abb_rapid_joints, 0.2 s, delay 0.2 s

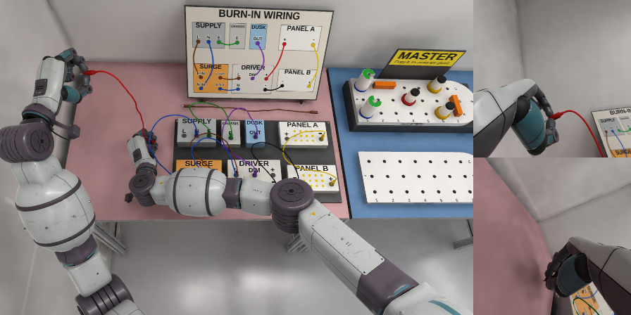R joints 73 -11 -94 53 -8 -73 64, 834 247 31, 53 -45 -72, 84 33 42, 0, tips 22 48 153, 33 67 154, 9 70 155. L joints 52 27 6 93 57 -61 3, 854 353 439, 55 -51 -66, -78 -4 -63, 0, tips 24 -45 133, 27 -70 135, 9 -56 78. Torso joints 552. Base. Camera 216 198 1201, 38 -18 -91, -28 -96 7
T_ROB_R: MoveAbsJ [72.9,-10.6,-94.0,52.9,-7.8,-73.4,64.4], vmax, fine, tool0;
T_ROB_R: g_MoveTo 0.0;
T_ROB_R: Set_thumb [22.0,48.1,152.9];
T_ROB_R: Set_index [33.3,66.8,154.4];
T_ROB_R: Set_middle [8.5,70.2,154.6];
T_ROB_L: MoveAbsJ [51.9,27.4,5.8,93.3,56.6,-60.7,3.1], vmax, fine, tool0;
T_ROB_L: g_MoveTo 0.0;
T_ROB_L: Set_thumb [24.3,-44.8,132.7];
T_ROB_L: Set_index [27.3,-69.8,134.6];
T_ROB_L: Set_middle [8.6,-56.3,78.2];
Set_torso [552.1];
Set_base [0.0,0.0,0.0];

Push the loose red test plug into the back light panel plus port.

T_ROB_R: MoveAbsJ [78.1,-10.3,-90.3,58.5,0.1,-75.7,57.7], vmax, fine, tool0;
T_ROB_R: Set_thumb [21.9,56.8,150.1];
T_ROB_R: Set_index [32.5,63.8,153.3];
T_ROB_R: Set_middle [8.7,65.4,152.2];
T_ROB_L: MoveAbsJ [53.1,26.1,5.0,95.9,53.5,-60.8,6.7], vmax, fine, tool0;
T_ROB_L: Set_thumb [26.2,-54.1,129.2];
T_ROB_L: Set_index [29.3,-58.9,128.1];
T_ROB_L: Set_middle [8.6,-55.7,78.8];
Set_base [0.1,0.0,0.0];
